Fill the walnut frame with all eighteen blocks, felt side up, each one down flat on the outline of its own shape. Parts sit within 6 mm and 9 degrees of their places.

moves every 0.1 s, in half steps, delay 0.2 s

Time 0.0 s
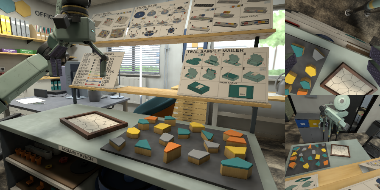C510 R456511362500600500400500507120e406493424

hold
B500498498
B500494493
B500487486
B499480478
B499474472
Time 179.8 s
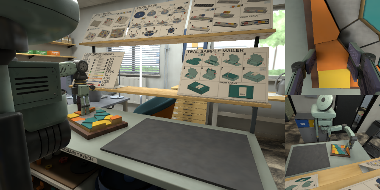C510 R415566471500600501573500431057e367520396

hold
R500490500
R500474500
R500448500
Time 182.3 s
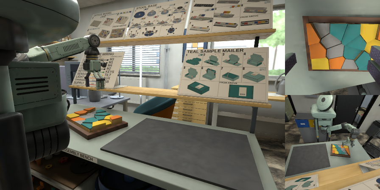C510 R433534471500600500573500431120e381505404

done
